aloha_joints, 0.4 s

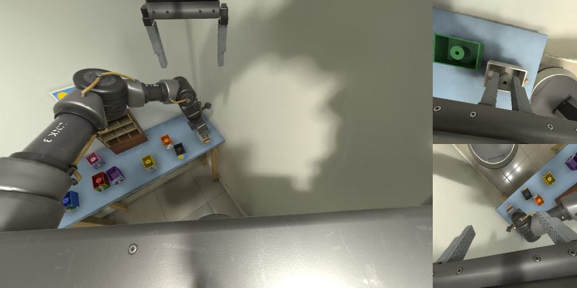R joints 157 -9 -131 89 -29 67 -158, 440 30 513, 0 0 -100, 0 100 0, 110. L joints 85 6 -113 69 -55 3 -86, 602 41 58, 10 -18 -98, -88 -48 0, 21. Torso joints 734. Base. Camera 121 -4 669, 55 -3 -84, -6 -100 0
[1.486, 0.100, -1.964, 1.200, -0.955, 0.053, -1.501, 0.19, 2.745, -0.163, -2.281, 1.550, -0.514, 1.161, -2.764, 1.00, 0.734, 0.000, 0.000, 0.000]

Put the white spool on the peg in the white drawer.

[1.452, 0.088, -1.979, 1.162, -0.930, 0.047, -1.523, 0.17, 2.744, -0.163, -2.281, 1.550, -0.514, 1.161, -2.764, 1.00, 0.734, 0.000, 0.000, 0.000]
